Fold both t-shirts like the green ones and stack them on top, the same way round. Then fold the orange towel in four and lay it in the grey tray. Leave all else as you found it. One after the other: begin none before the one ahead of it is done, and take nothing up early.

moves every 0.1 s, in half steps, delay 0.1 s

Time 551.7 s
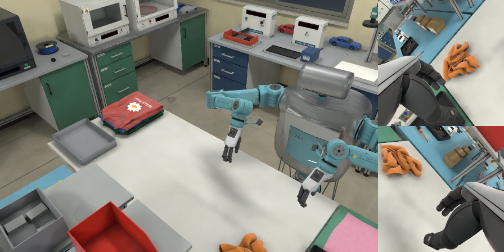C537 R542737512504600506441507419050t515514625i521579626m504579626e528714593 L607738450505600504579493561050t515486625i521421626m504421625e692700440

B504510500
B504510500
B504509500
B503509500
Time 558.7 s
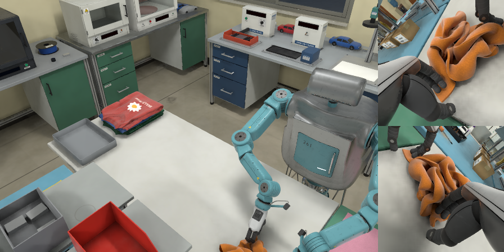C537 R561795449499600499436499423033t515522625i521571625m504571626e557740538 L576796405500600500598500519034t515477624i521429625m504429625e664734436

R500508502i500501500m499501500 L500504500
Rm499501499 L500504500i501499500
R500508502 L500506498i501499501
hold
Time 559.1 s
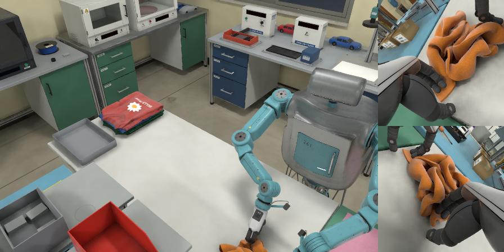C537 R561795448499600499436499423033t515522625i521571625m504571625e557741538 L576796405500600500598500519034t515478624i521429625m504429625e664734436

L500504500
Rm500500501 L500504500500500498500
hold
Li500499500
R500508502502500498500i500501501m501500500
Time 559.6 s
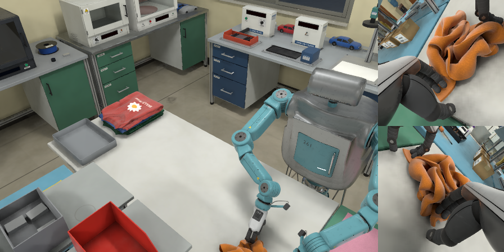C537 R561796449499600499436499423034t515522625i521571625m504571625e557741538 L576796405500600500598500519034t515478624i521429626m504429625e664734436

hold
L500506500
Li500499500
hold
R500510500 L500508500
Li500499500
R500510502i500502500 Lm500499501
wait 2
Rt500506500i500496500m500495500 Lt500496500i500504500m500505500
R498508500 L498508500i500505500
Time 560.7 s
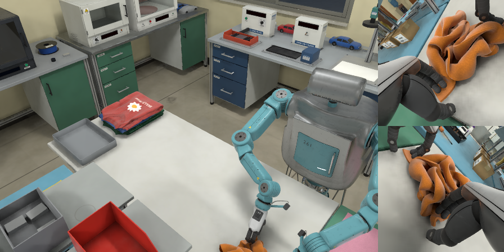C537 R561796448499600499436499423034t515522625i521571625m504571625e557741538 L576796405500600500598501519033t515478624i521429625m504429625e664734436

Rt500506500i500496500 Lm500505500
R498510500t500505500i500495500m500495500 L498508500t500497500i500505500m500505500
R498510500t500505500m500495500 Lt500497500i500505500m500504500
R498508500t500505500i500495500m500495500 L500508498i500505500m500504500
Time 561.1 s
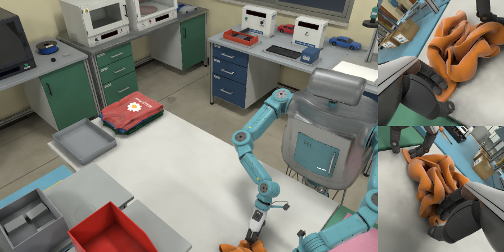C537 R561796448499600499436499423022t515530625i521567625m504566625e557741538 L575796405499600500598501519023t515473624i521434625m504436625e663734437

R498510500t500505500i500495500m500495500 L500508498t500497500i500505500m500504500
R498510500t500505500i500495500m500495500 L498508500t500497500i500505500m500504500
Rt500505500i500495500m500495500 Lt500496500i500505500m500504500
R498510500t500505500i500495500m500494500 L498508500i500505500m500504501
